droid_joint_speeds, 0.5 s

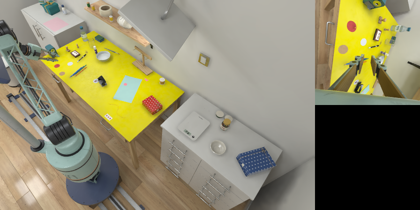R joints -45 50 88 121 -55 25, 827 468 180, 54 -45 -71, 66 -29 69, 30. Torso joints 76. Base. Camera -473 -660 1445, 58 7 -81, 14 -99 1

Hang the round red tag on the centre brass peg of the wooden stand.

[-0.13, 0.31, -0.45, 0.11, -0.10, 0.15, 0.83, 0.000, 0.000, 0.000, 0.000]
